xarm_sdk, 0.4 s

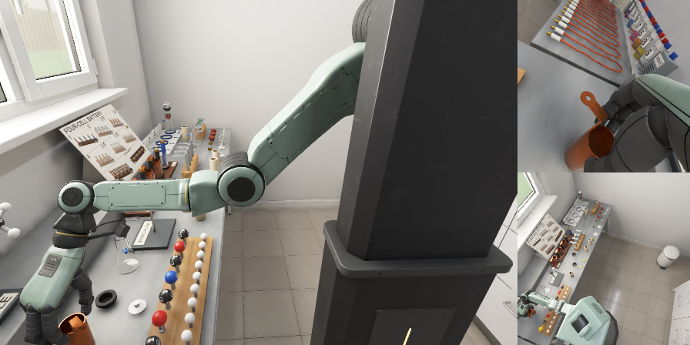R -62 637 89, 0 0 -100, -95 30 0, 45, tips 20 23 149, 31 87 150, 8 88 150, -13 49 80. Base. Camera -461 267 627, 90 -5 -44, -5 -100 1
arm.set_servo_cartesian([-62.4, 636.8, 89.1, 179.9, 0.0, -107.5])
arm.set_gripper_position(335)
arm.move_thumb(19.8, 23.2, 148.8)
arm.move_index(31.0, 87.0, 150.4)
arm.move_middle(8.5, 88.4, 150.4)
arm.move_ring(-13.4, 48.5, 79.7)
base.move(0.0, 0.0, 0.0)

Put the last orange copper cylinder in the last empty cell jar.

arm.set_servo_cartesian([-62.4, 637.0, 88.8, 179.9, 0.0, -107.5])
arm.set_gripper_position(198)
arm.move_thumb(21.0, 41.1, 144.9)
arm.move_index(29.7, 77.0, 147.9)
arm.move_middle(7.4, 77.9, 147.1)
arm.move_ring(-13.4, 48.5, 76.2)
